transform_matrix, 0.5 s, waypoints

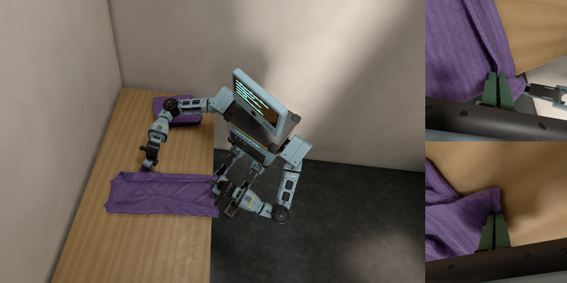R 539 -403 19, 17 -4 -98, -95 -27 -15, 2. L 331 -47 23, -20 -62 -76, -94 -10 33, 3. Base. Camera 1033 242 1436, -54 -28 -80, -63 76 16
right matrix: 0.255 -0.952 0.171 0.539 -0.963 -0.266 -0.045 -0.403 0.088 -0.154 -0.984 0.019; gripper: 0.002
left matrix: 0.281 -0.938 -0.203 0.331 -0.781 -0.101 -0.616 -0.047 0.557 0.332 -0.761 0.023; gripper: 0.003
base: 0.000 0.000 0.000

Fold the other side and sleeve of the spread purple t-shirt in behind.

right matrix: 0.272 -0.948 0.165 0.541 -0.957 -0.284 -0.056 -0.402 0.100 -0.143 -0.985 0.025; gripper: 0.000
left matrix: 0.283 -0.937 -0.205 0.331 -0.782 -0.102 -0.614 -0.048 0.555 0.334 -0.762 0.023; gripper: 0.000
base: 0.001 0.000 -0.001
